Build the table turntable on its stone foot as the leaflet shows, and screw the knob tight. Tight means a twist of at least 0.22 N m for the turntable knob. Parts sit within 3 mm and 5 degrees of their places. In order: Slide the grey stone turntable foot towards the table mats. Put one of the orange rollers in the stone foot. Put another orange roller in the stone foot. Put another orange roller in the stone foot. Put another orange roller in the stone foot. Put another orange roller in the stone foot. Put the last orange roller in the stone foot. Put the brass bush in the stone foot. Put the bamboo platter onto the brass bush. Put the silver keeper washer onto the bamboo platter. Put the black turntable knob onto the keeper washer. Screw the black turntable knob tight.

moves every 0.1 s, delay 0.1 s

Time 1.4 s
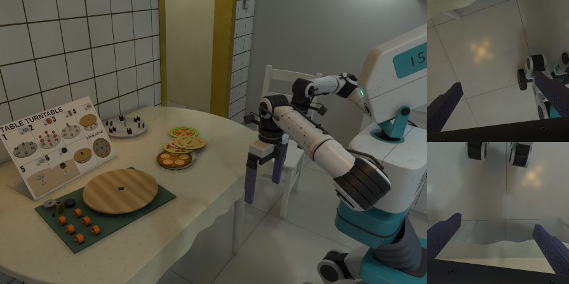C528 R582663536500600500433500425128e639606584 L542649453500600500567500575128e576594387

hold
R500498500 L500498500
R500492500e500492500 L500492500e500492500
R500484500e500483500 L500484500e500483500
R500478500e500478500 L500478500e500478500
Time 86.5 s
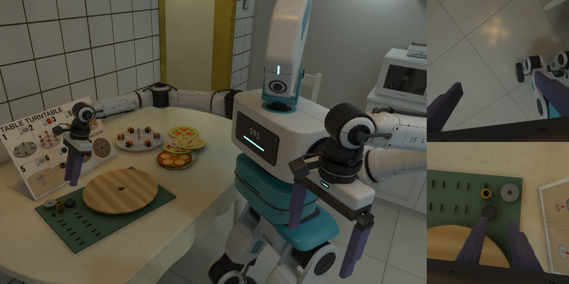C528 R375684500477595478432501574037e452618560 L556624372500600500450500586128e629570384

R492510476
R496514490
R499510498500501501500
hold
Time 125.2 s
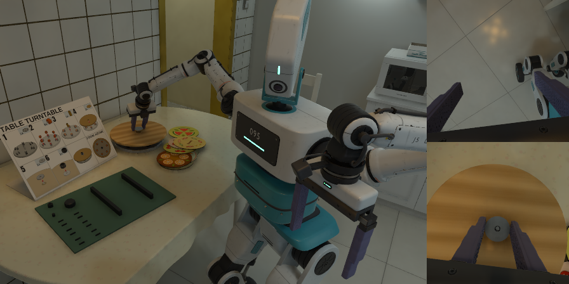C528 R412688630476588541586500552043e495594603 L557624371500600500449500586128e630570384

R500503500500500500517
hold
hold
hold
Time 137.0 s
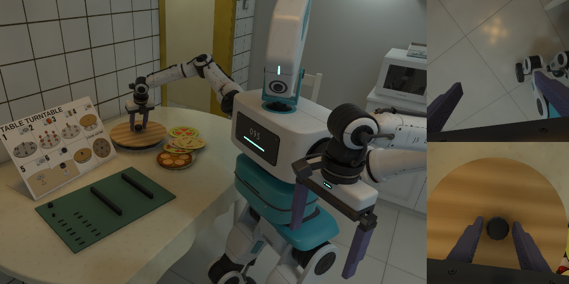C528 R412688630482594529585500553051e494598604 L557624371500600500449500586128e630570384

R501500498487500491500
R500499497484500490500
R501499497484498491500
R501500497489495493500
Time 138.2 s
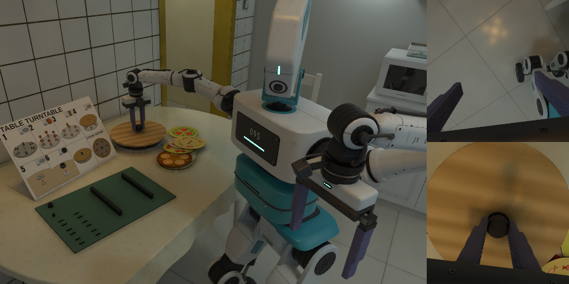C528 R413688629500600500580500560035e481614599 L557624371500600500449500586128e630570384

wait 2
R500499500500523500500
R500500500500546500500
R500500500500553500500
R500500500500553500500
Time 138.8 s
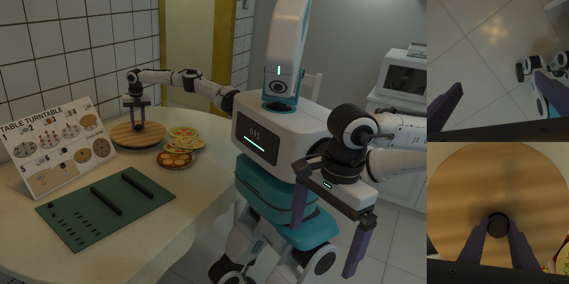C528 R413688629500600500598500520035e481614599 L557624371500600500449500586128e630570384

R500500500500554500500
R500499500500554500500
R500499500500554500500
R500500500500554500500
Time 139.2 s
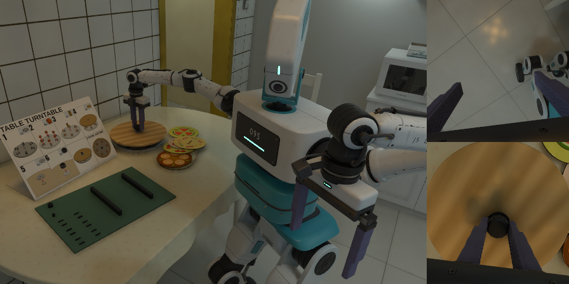C528 R413688629500600500582500442035e481614599 L557624371500600500449500586128e630570384

R500500500500554500500
R500500500500554500500
R500500500500554500500
R500500500500554500500
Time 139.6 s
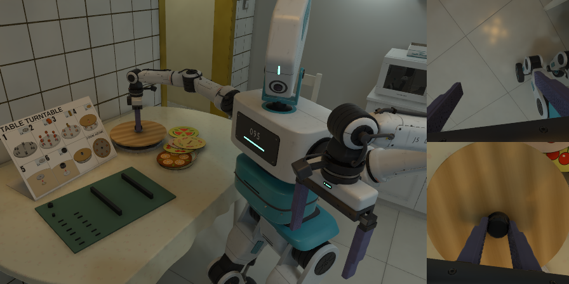C528 R413688629500600500513500401035e481614599 L557624371500600500449500586128e630570384

R500500500500553500500
R500500500500553500500
R500500500500554500500
R500500500500554500500
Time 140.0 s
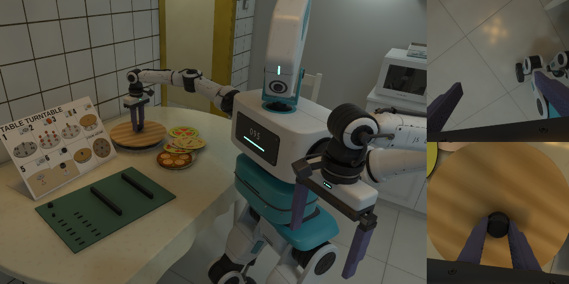C528 R413688629500600500437500422035e482613599 L557624371500600500449500586128e630570384

R500500500500554500500
R500500500500554500500
R500500500500554500500
R500500500500554500500
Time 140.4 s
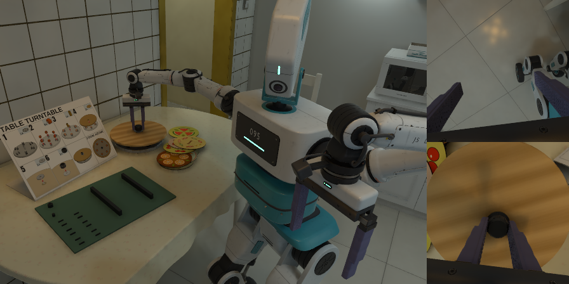C528 R413688629500600500400500493035e482613599 L557624371500600500449500586128e630570384

R500500500500554500500
R500500500500554500500
R500500500500554500500
R500500500500554500500
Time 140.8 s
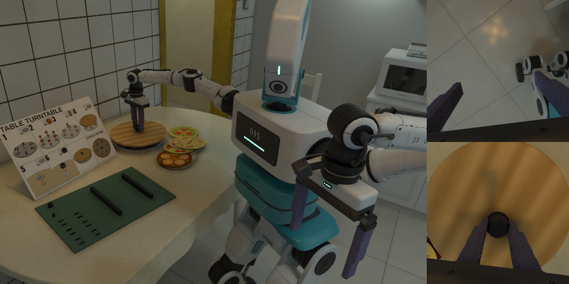C528 R413688629500600500427500568035e482613599 L557624371500600500449500586128e630570384

R500500500500553500500
R500500500500550500514
R500500500500531500500
R500499500500511500500
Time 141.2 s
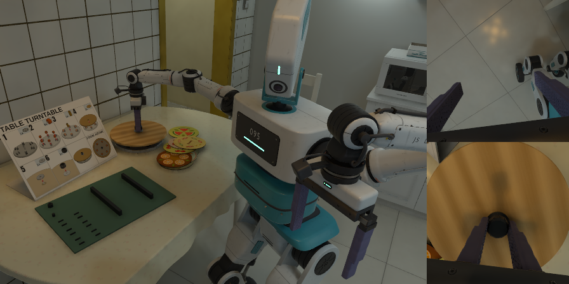C528 R413688629500600500493500600035e482613599 L557624371500600500449500586128e630570384

hold
hold
R500500500
R500500500500496500500
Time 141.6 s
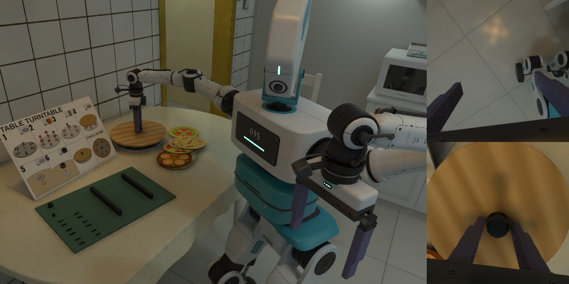C528 R413688629500600500497500600049e482613599 L557624371500600500449500586128e630570384

R500501500500477500500
R500500500500456500500
R500500500500447500500
R500500500500445500500
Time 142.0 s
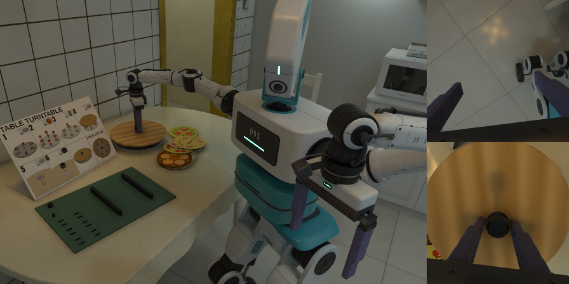C528 R413688629500600500454500589049e482613599 L557624371500600500449500586128e630570384

R500500500500445500500
R500500500500445500500
R500500500500445499500
R500500500500445499500
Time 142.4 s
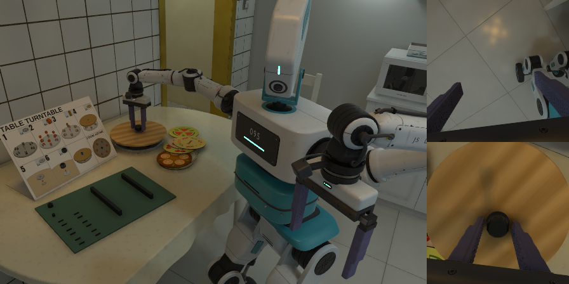C528 R413688629500600501403500525049e482613599 L557624371500600500449500586128e630570384

R500501499499445500500
R500500500500445500500
R500499501500445500500
R500500500500445500500
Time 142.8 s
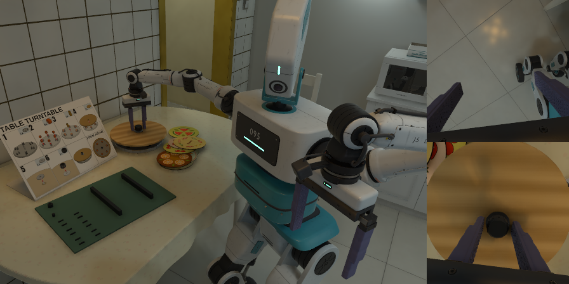C528 R413688629500600500417500445049e481614599 L557624371500600500449500586128e630570384

R500501500500445500500
R500500500500445500500
R500500500500445500500
R500500500500445500500
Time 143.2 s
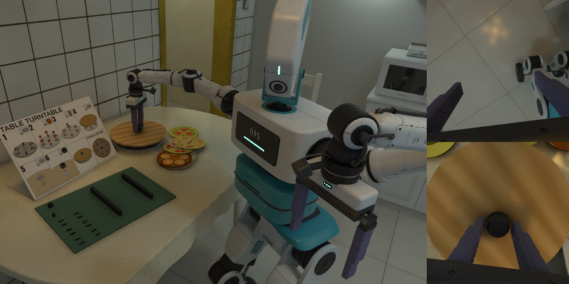C528 R413688629500600500485500401049e481614599 L557624371500600500449500586128e630570384

R500500500501445500500
R500500500500445500500
R501500500500446500500
R500500500500446500500
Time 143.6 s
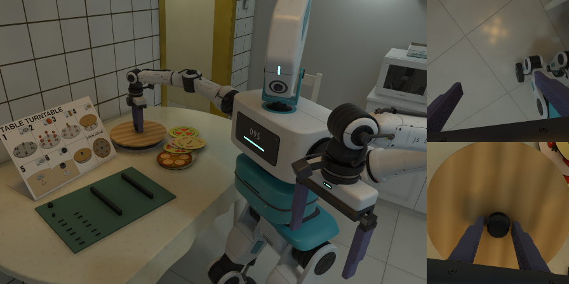C528 R413688629500600500563500423049e481614599 L557624371500600500449500586128e630570384

R500500500500445500500
R499500500500445500500
R499500500500445500500
R500500500500445500500
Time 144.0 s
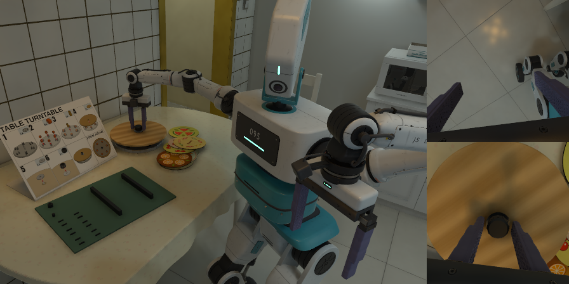C528 R413688629500600500600500495049e481614599 L557624371500600500449500586128e630570384

R500500500500445500500
R500500500500449500500
R500500500500468500500
hold
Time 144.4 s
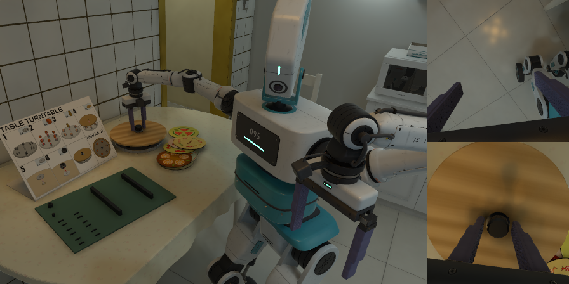C528 R413688629501600500575499566049e481614599 L557624371500600500449500586128e630570384

hold
R500500500500500500475
hold
hold
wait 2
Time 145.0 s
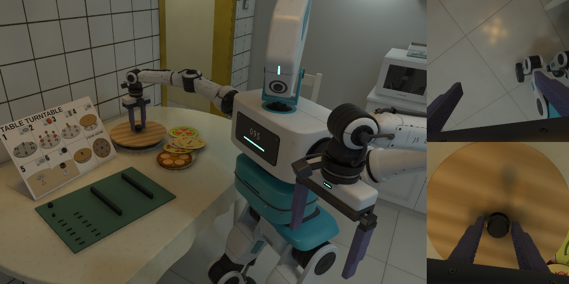C528 R413688629501600501572499569041e481614599 L557624371500600500449500586128e630570384

hold
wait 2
R500500500500524501500
R500500500500547501500
R500500500499554500500
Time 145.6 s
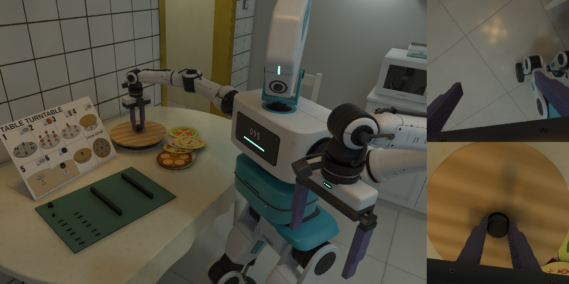C528 R413688629500600501582500558035e482613599 L557624371500600500449500586128e630570384

R499500500499555500500
R499500500500555500500
R500500500500555500500
R500500500500555500500
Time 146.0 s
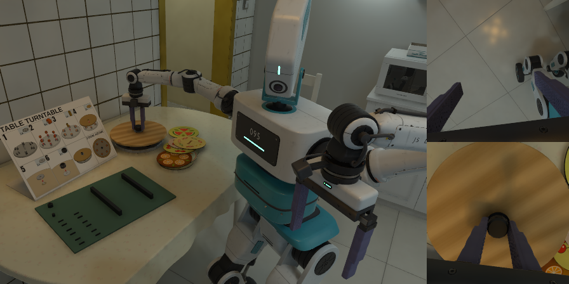C528 R413688629501600500598499479035e481614598 L557624371500600500449500586128e630570384

R500500500501555500500
R500500500501555500500
R500500500500555500500
R500500500500555500500
